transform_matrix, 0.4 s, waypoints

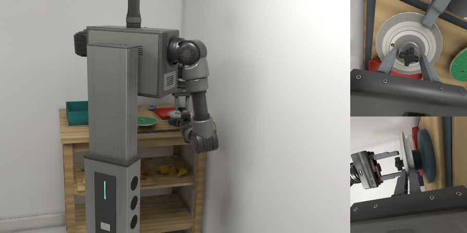R 522 -54 66, 87 50 0, 0 0 -100, 6. L 590 -14 102, 0 0 -100, -73 68 0, 52. Base. Camera -1404 -827 651, 89 38 -27, 40 -91 4
right matrix: 0.498 0.001 0.867 0.522 -0.867 -0.003 0.498 -0.054 0.003 -1.000 -0.001 0.066; gripper: 0.006
left matrix: -0.682 -0.731 -0.001 0.590 -0.731 0.682 -0.001 -0.014 0.001 0.001 -1.000 0.102; gripper: 0.052
base: 0.000 0.000 0.000

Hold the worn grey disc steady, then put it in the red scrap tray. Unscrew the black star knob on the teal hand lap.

right matrix: 0.498 0.003 0.867 0.522 -0.867 -0.003 0.498 -0.054 0.004 -1.000 0.001 0.067; gripper: 0.000
left matrix: -0.739 -0.674 -0.004 0.589 -0.674 0.739 -0.001 -0.014 0.003 0.002 -1.000 0.102; gripper: 0.012
